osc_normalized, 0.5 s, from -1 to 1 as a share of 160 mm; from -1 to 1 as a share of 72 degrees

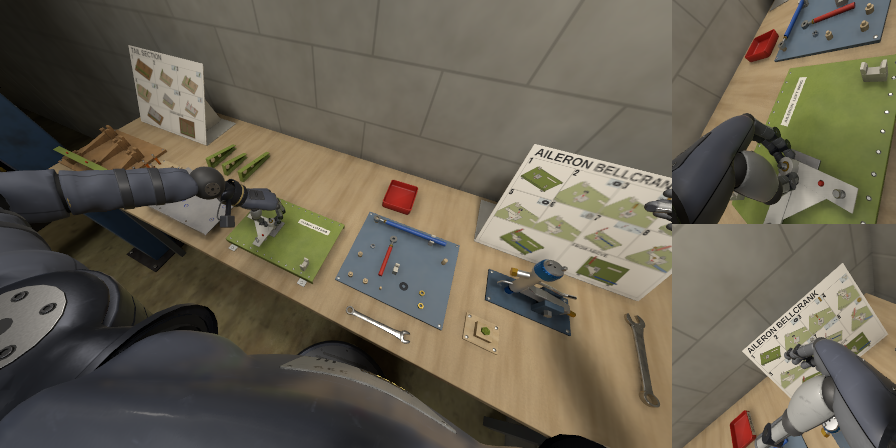R 462 -384 359, 58 69 -43, 63 -72 -29, 96, tips 15 -12 123, 21 106 124, 4 106 125, -13 107 122, -28 104 102. L 437 325 49, 1 6 -100, -64 76 4, 15, tips 15 -30 124, 24 -60 125, 7 -61 125, -10 -43 56, -22 -42 51. Base. Head 17 56. Camera 119 21 613, 54 16 -83, 29 -96 0

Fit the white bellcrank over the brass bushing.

[0.000, 0.000, 0.000, 0.000, 0.000, 0.000, -1.00, 0.000, 0.000, 0.000, 0.000, 0.000, 0.000, 0.000, 0.000, 0.000, 0.000, 0.000, 0.000, 0.000, 0.000, 0.000, 0.000, 0.000, 0.000, 0.000, 0.000, 0.000, 0.54, -0.011, 0.149, 0.043, 0.009, -0.066, 0.017, 0.011, -0.102, 0.039, 0.000, 0.000, 0.000, 0.000, 0.000, 0.000, 0.000, 0.000, 0.000, 0.000, 0.000]
